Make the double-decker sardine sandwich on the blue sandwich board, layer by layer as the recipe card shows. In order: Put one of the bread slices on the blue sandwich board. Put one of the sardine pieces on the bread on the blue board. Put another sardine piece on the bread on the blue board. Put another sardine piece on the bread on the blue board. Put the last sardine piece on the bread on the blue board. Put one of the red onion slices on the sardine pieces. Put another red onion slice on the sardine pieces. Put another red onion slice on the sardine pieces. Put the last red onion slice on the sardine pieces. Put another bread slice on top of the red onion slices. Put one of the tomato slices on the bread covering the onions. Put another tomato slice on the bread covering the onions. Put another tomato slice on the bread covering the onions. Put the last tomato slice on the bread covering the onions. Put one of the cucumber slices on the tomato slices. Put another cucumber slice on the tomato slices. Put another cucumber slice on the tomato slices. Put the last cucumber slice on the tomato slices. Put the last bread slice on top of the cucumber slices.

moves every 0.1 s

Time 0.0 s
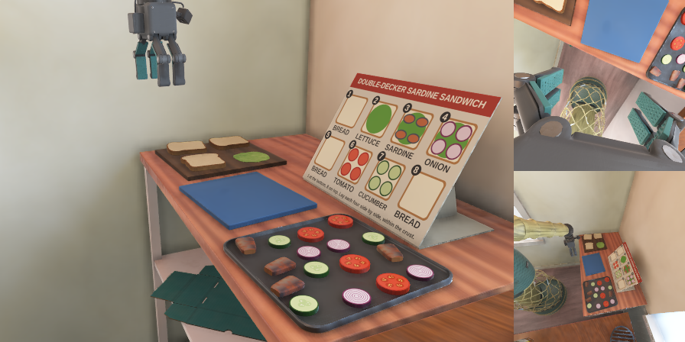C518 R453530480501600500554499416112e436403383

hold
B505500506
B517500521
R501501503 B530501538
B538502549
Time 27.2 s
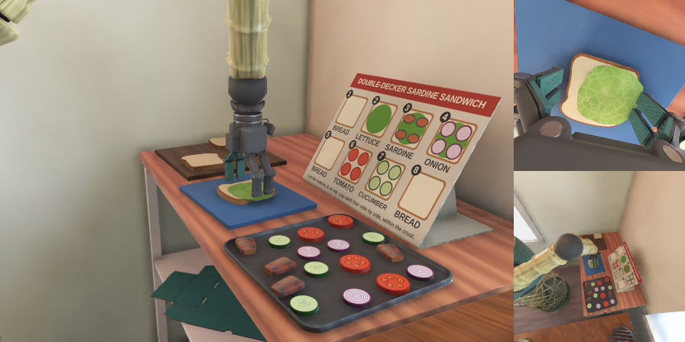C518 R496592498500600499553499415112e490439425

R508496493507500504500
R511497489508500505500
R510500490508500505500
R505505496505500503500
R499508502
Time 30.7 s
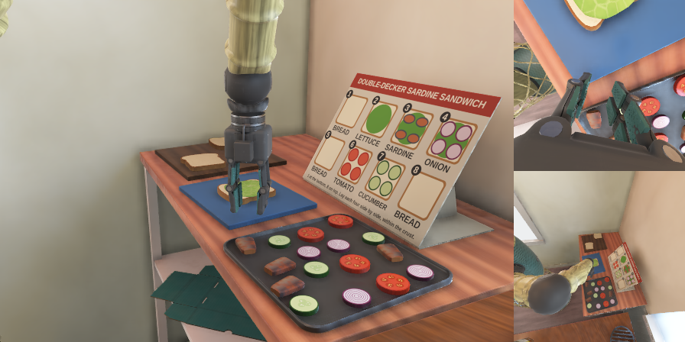C518 R497584456501600500599499483038e498436377

R500503467500482500500
R501503468499483500500
R500504470499483500500
R500505473499483500500e501509468
R500505478499483500500
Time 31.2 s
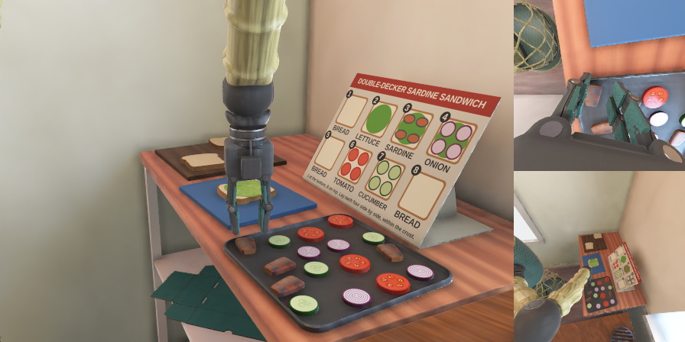C518 R497586439501600500599499517038e498440358

R500504484500483500500
R500502491500487500500
R499501496499492500500
R499500500499496499500
R500500501500498499500
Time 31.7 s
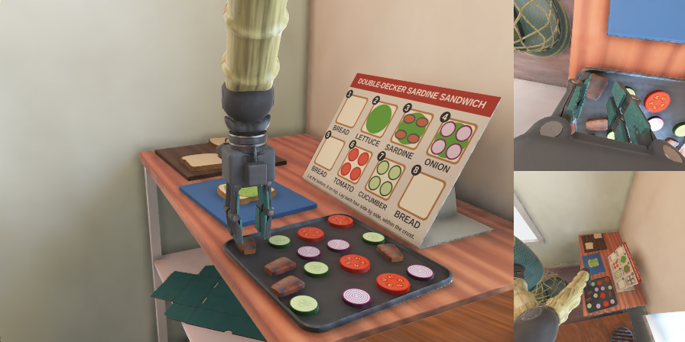C518 R497587435501600500594499534038e498442353

hold
hold
hold
hold
hold
hold
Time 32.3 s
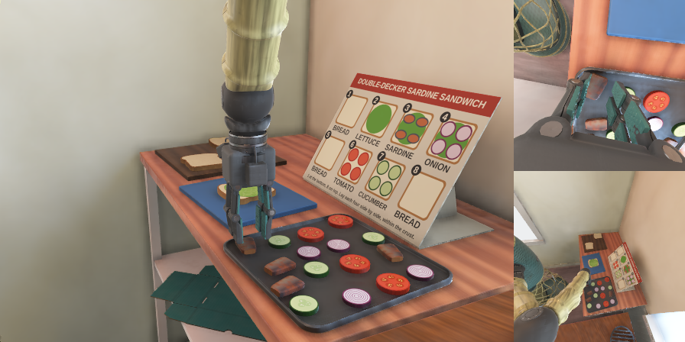C518 R497587436501600500594499535038e498442353

R498507498
R496514497500499500500e506508504
R497515498
R499511499
R500507500
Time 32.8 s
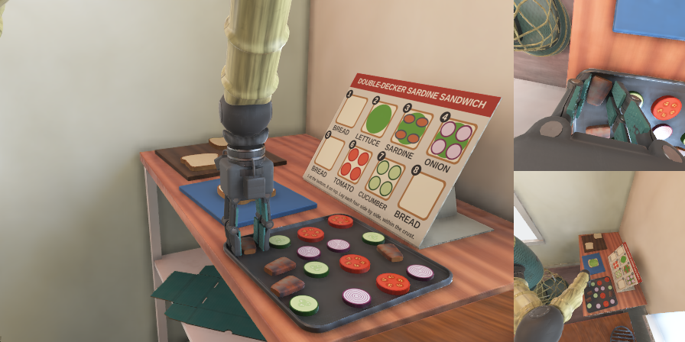C518 R496593435501600500593499536038e500445355

hold
R500504501500500500500
hold
hold
hold
R499502500
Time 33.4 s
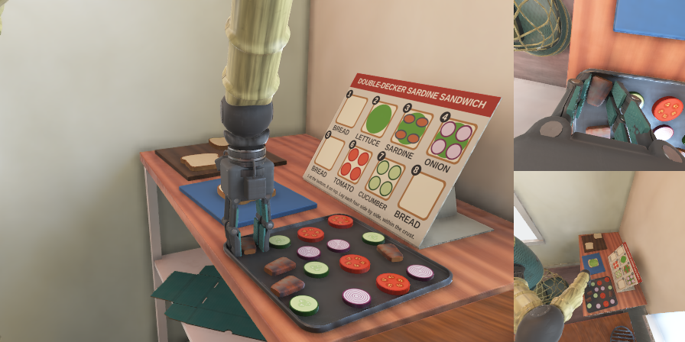C518 R496593435500600500593500536038e501445356

R499501500500500500490
R500501500500500500492
hold
hold
hold
R499499501
